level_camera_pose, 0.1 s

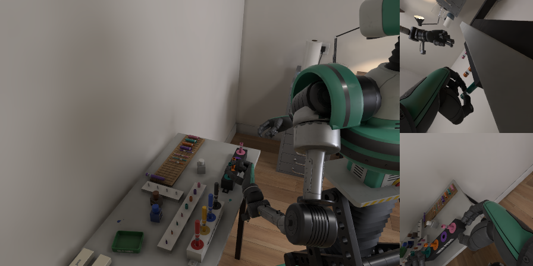R 283 736 1154, -71 30 -64, -51 40 76, 26, tips 15 27 124, 24 67 125, 6 68 125, -10 40 67, -21 39 60. L 109 738 941, -77 -28 57, -59 -2 -81, 2, tips 18 -34 106, 19 -57 108, 6 -45 62, -10 -43 55, -22 -42 51. Base. Camera 840, 0 54 84, 100 0 0
R571684538429530436449540576026t500500500i500500500m500500500r500500500l500500500 L527685485423472557441498419002t500500500i500500500m500500500r500500500l500500500 B500500500

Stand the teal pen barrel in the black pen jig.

Rl500499499 L527688485423473557441498419000t501490496i502510495r500501500l501501501
